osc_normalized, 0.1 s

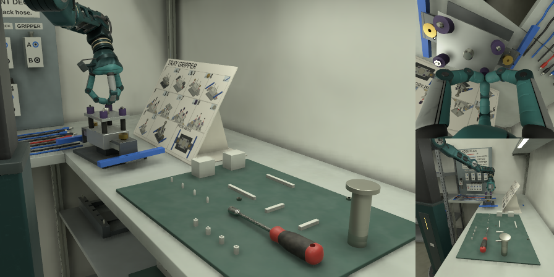R 502 -276 148, 0 -1 -100, 97 24 0, 5, tips 0 -11 136, 9 5 136, -9 5 136. Base. Camera -734 -200 361, 92 -29 -26, -30 -95 0

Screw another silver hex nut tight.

[0.000, 0.000, 0.000, 0.000, 0.000, 0.000, 1.00, 0.000, -0.007, 0.003, 0.008, -0.003, 0.000, 0.000, 0.000, 0.000, 0.000, 0.000, 0.000]
